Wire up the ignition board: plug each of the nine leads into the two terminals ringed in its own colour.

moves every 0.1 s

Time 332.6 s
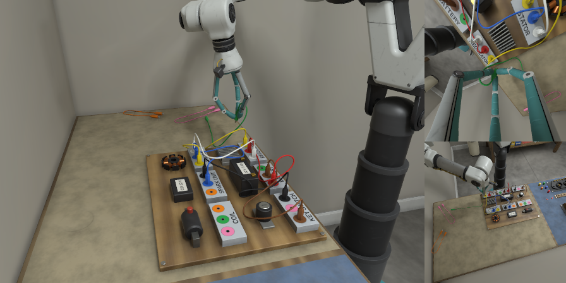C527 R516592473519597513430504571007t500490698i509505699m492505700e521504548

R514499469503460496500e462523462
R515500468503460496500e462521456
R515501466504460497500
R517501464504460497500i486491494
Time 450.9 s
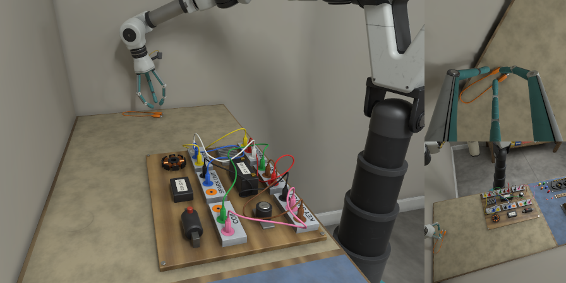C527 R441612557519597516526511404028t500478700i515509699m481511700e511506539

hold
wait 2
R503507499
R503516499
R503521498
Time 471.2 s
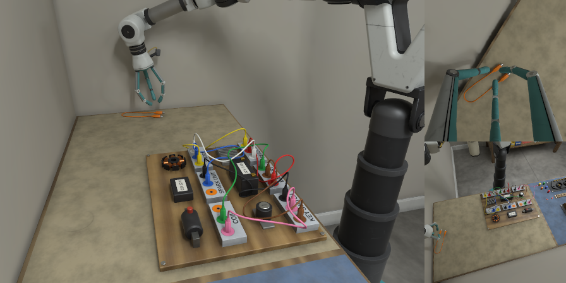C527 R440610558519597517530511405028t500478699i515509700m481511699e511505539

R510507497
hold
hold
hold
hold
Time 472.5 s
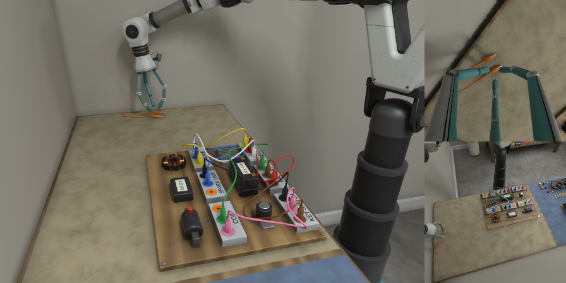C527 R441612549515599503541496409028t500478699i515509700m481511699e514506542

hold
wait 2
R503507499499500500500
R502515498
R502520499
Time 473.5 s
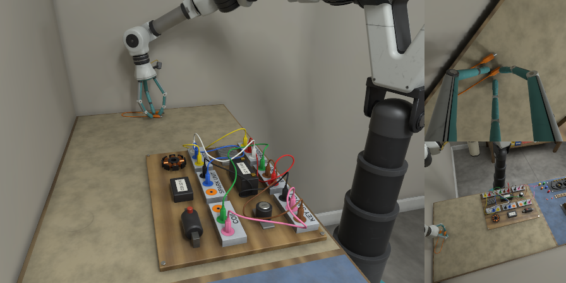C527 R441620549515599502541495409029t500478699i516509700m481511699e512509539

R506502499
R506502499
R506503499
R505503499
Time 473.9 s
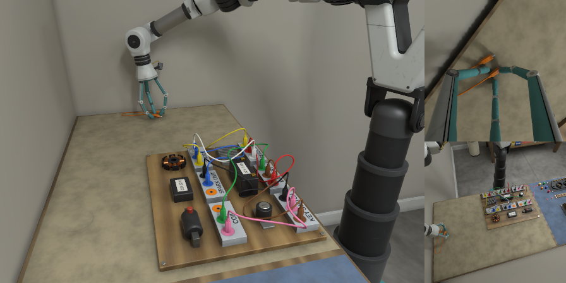C527 R442620549515599502542495409028t500478699i515508699m481511699e513509540

hold
hold
hold
Rt500502501i500501501m503498501
hold
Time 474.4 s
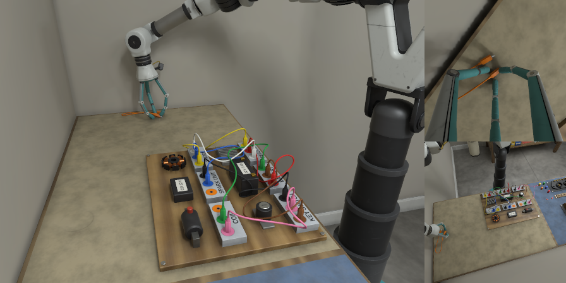C527 R442621549515599502541495409026t500479700i515508698m482510700e513509540

Rt500502501m503498501
Rt500504500m504498500
Rt500504500m505497500
Rt500505500i500500501m505497500
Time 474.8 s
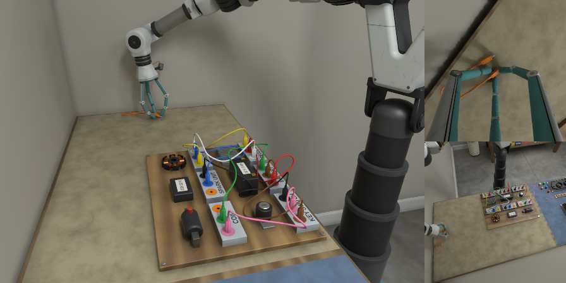C527 R442621549515599502541495409019t500484700i514508698m487507700e513509540

Rt500505500m505497500
Rt500505499m503498499
Rt500506499
Rt500507498m502499498
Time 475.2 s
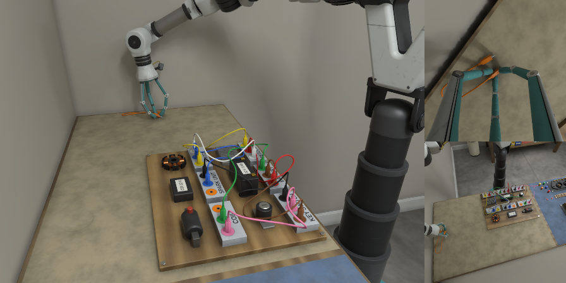C527 R442621549515599502541495409015t500487700i514508698m489506700e513509540

Rt500507498m503498498
Rt500507498
Rt500507498i500499500m505496498
Rm505495499
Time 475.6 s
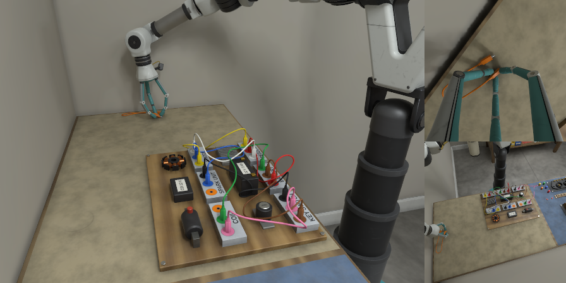C527 R442621549515599502541495409014t500489700i515509698m490507700e513509540

R502497499
R503491499
R502484499
R500478499t500499500m501497499
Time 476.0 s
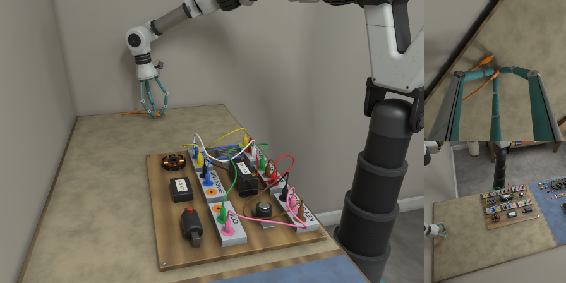C527 R442619549515599502542495409014t500490699i515509698m490507700e513508541

R499479499m501496498
Rm500495498
R501492499m501494498
Rt500503499m502495499
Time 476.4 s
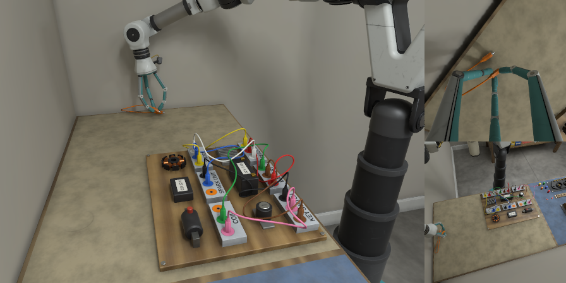C527 R441615549515599502542495409015t500487700i515508698m489504699e514507542

Rt500505499m504496499
hold
Rt500502500i497499501m502502500
Rt500503499m503502500
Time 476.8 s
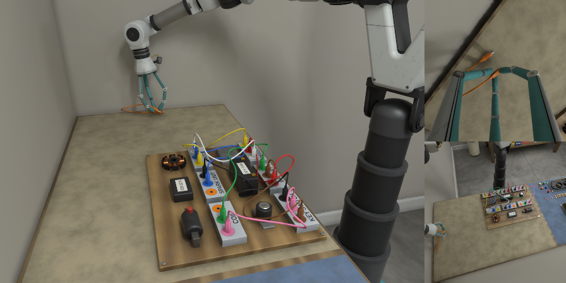C527 R441614549515599502542495409014t500488700i514508699m489506700e514507542

Rm504502500
Rt500504498i497499501m505500499
Rm505497498
Ri497498501m504494498
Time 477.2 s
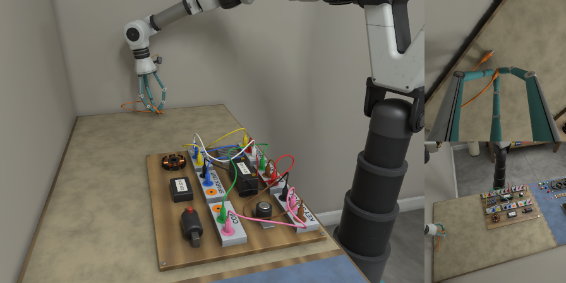C527 R441614549515599502542495409011t500490699i513507701m492508700e514507542

Rt500501500i495497499m502492498
hold
hold
hold
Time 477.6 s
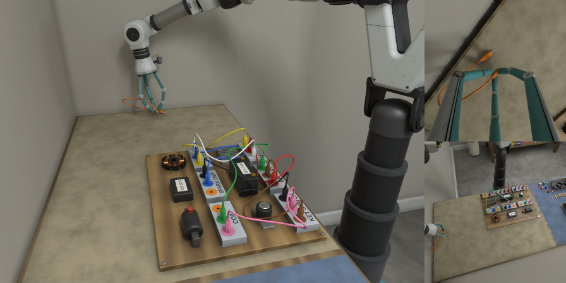C527 R441614549515599502542495409010t500489700i510506701m490505700e514507542

R501493499t500501499i496498498m503500499
R499488500t500508497i488493495m511495496
R496483500t500516494i479488491m520489491
R495482500t500520492i475486488m525485488
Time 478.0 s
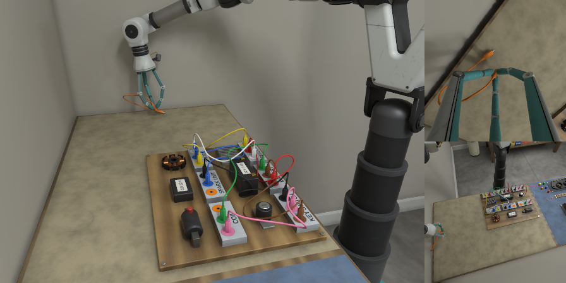C527 R440611549515599502541495409007t500490699i508505699m491505699e514506542

R496486499t500513496i483490493m517489492
Rt500512496
Rm517488492
hold
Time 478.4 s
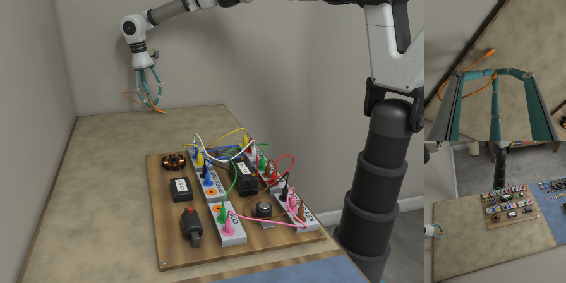C527 R439609549515599502542495409007t500490699i508505700m491505699e513506541

hold
hold
R503487497
R504475494
R505459491
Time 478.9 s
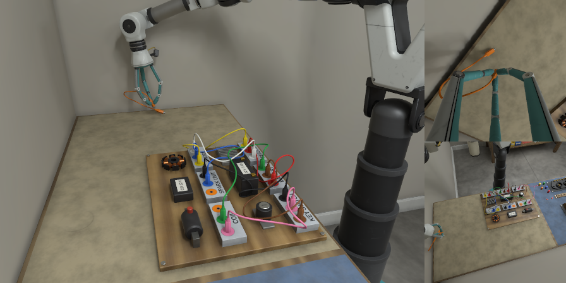C527 R439608549515599502542495409007t500490699i508505700m491505699e514505542

R506447488
R506437486500499501500
R506431484500498502500
R507428484500498502500t500514495i483490492m518486491
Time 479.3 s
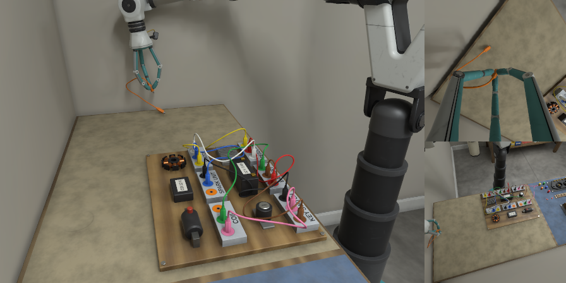C527 R440588544513599502542496410007t500490699i508505700m491505699e520501547

R507427483500498502500t500515494i481489491m520485489
R507428481500498503500t500517493i478487489m523484488
R507430477500497503500t500518493i477487489m524484487
R507433470500497503500i478487489m524484488
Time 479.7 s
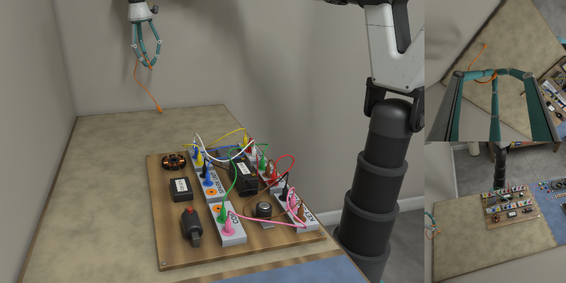C527 R441565538510600502545497411006t500490698i507505699m491504699e523498550

R507437462499497503500
R507445453499497504500t500512496i485491494m517487492
R507452446499497504500
R507462439500496505500
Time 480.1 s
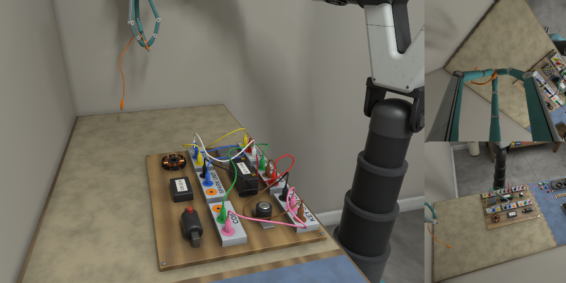C527 R442546524505600501548499412007t500490699i507505699m491504699e522496549

R506471434500496505500
R506481430499496504500e487488486
R506488428499497504500e486485485
R506493428499497505500
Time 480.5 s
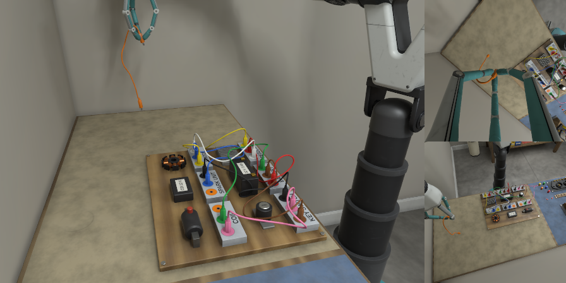C527 R443539502500600501552501414007t500490699i507505700m491504699e517492544

R507496428499496505500
R507498427498496505500
R506499427498496505500
R506500427498496505500
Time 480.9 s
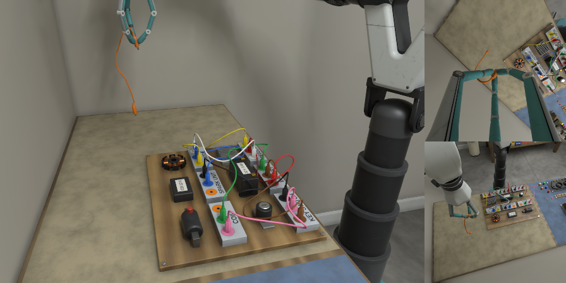C527 R444538478494600501555504417007t500490699i507505700m491504699e511488538

R506501427498496505500
R506503427498496505500i486490494
R506505428498496506500e479490468
R506508428498496506500e480489466
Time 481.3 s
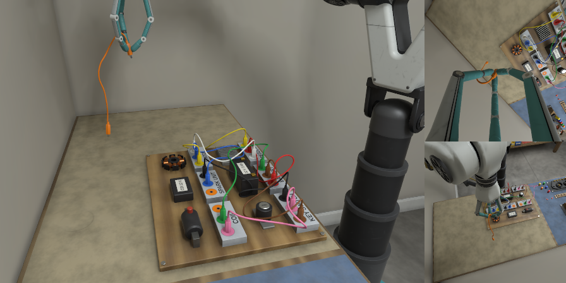C527 R445540454488599499559506419007t500490699i508505700m491504699e503485527

R507512429498496505500
R507517430498496505500
R506524433498497505500
R506532437498497505500
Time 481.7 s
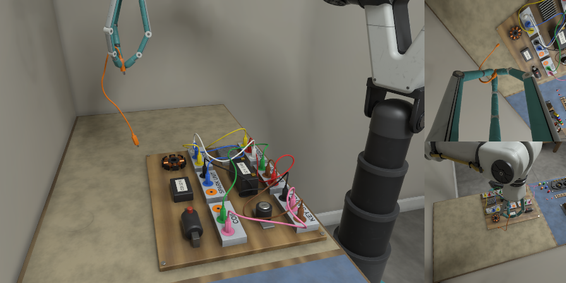C527 R446545431482598497562508422007t500490699i508505700m491504699e496482514

R506539441498497505500
R509547449498496505500
R514551457498496504500
R530546470498497504500
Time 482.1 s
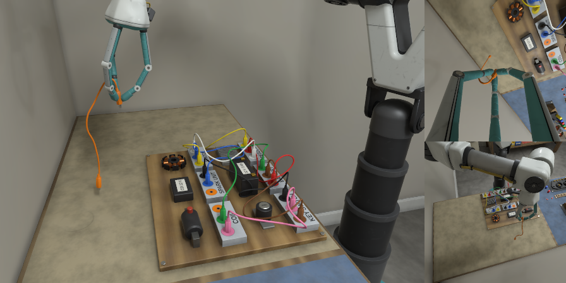C527 R447560413477597495564511424007t500490699i508505700m491504699e491486502

R548536481498497504500e498510498
R563525491498497504500e502503509
R570520498498497503500t499513495i487491494m518488491
R569524501498498502500
